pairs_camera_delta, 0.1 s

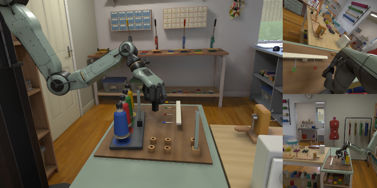R 58 45 871, 8 96 27, 66 15 -74, 7, tips 22 37 128, 24 72 131, 8 54 77, -14 51 68. Camera 1282, -4 -95 -31

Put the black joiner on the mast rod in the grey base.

position x=-13 y=-41 z=-23 rotation rx=-0.4 ry=-8.1 rz=-2.7 grip=-7 thumb thumb_x=+0 thumb_y=+6 thumb_z=-2 index index_x=+1 index_y=-7 index_z=-3 middle middle_x=+0 middle_y=+0 middle_z=+0 ring ring_x=+0 ring_y=+0 ring_z=+0
